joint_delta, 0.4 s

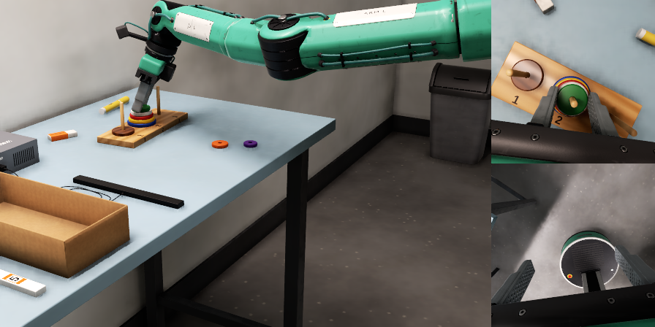R joints 102 7 -76 79 -81 107 -105, 575 58 316, 0 0 -100, 0 -100 0, 110. L joints 69 57 -55 39 53 -76 -133, 661 809 63, 15 35 -92, 92 -38 0, 41. Torso joints 588. Camera -890 985 510, 90 -25 -36, -26 -96 0

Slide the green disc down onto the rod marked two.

L499501500500501500500510
